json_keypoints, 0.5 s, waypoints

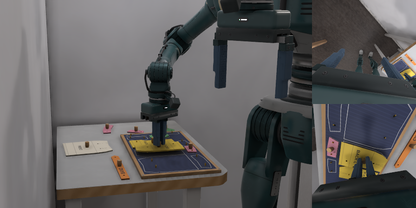R 265 -325 45, 1 0 -100, 100 2 1, 12. L 517 169 307, 0 0 -100, 0 -100 0, 110. Base. Camera 1091 579 423, -65 -73 -21, -74 67 0
{"right": {"points": [264.3, -324.8, 165.3, 249.5, -325.4, 45.2, 281.1, -324.9, 45.4]}, "left": {"points": [516.9, 169.2, 426.7, 517.1, 104.2, 306.7, 516.9, 234.2, 306.7]}, "base": [0.0, 0.0, 0.000]}

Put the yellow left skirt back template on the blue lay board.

{"right": {"points": [264.6, -325.1, 155.0, 255.6, -325.7, 34.9, 275.6, -325.1, 35.1]}, "base": [-0.3, -0.1, 0.000]}
